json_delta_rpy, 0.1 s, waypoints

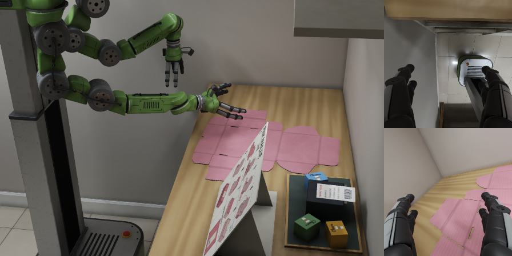R 646 164 970, 78 59 -20, 49 -78 -38, 126, tips 18 -74 147, 18 74 147, -18 74 147, -18 -74 147. L 354 395 958, 0 0 -100, 0 -100 0, 126, tips 18 74 147, 18 -74 147, -18 -74 147, -18 74 147. Base. Camera 863 -1796 1931, -17 86 -48, 98 18 -3

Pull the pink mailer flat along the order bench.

{"right": {"position": {"x": -22.6, "y": 37.9, "z": -25.7}, "rotation": {"roll": -22.1, "pitch": -5.1, "yaw": 21.3}, "thumb": {"thumb_x": 0.0, "thumb_y": 0.1, "thumb_z": 0.0}, "index": {"index_x": 0.0, "index_y": -0.1, "index_z": 0.0}, "middle": {"middle_x": 0.0, "middle_y": -0.1, "middle_z": 0.0}, "ring": {"ring_x": 0.0, "ring_y": 0.1, "ring_z": 0.0}}, "left": {"position": {"x": 0.0, "y": 0.1, "z": -0.1}}, "base": {"forward": -0.1, "left": -0.2, "turn_left": 0.0}}
